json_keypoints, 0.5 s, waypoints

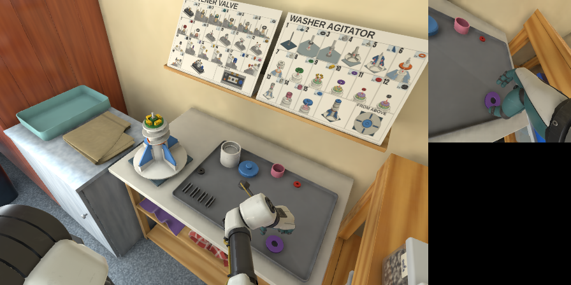R 336 -585 88, 0 0 -100, 49 -87 0, 59, tips 15 9 125, 24 84 126, 7 84 126, -10 40 66, -21 39 60. Base. Camera -60 -397 820, 73 3 -68, 8 -100 3
{"arm": {"points": [336.1, -585.6, 208.3, 316.3, -550.9, 88.4, 355.1, -619.9, 88.2], "thumb": [15.1, 9.4, 125.0], "index": [24.1, 83.7, 126.4], "middle": [6.6, 83.6, 125.9], "ring": [-10.2, 40.0, 66.0], "little": [-21.4, 39.3, 59.6]}, "base": [0.0, 0.0, 0.000]}

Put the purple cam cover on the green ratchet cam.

{"arm": {"points": [314.5, -608.1, 172.3, 289.7, -568.9, 52.4, 337.9, -647.4, 52.2], "thumb": [15.1, 3.2, 124.7], "index": [23.6, 89.9, 125.4], "middle": [6.6, 90.8, 125.5], "ring": [-10.3, 40.4, 66.6], "little": [-20.7, 39.2, 59.2]}, "base": [-0.1, 0.1, -0.001]}
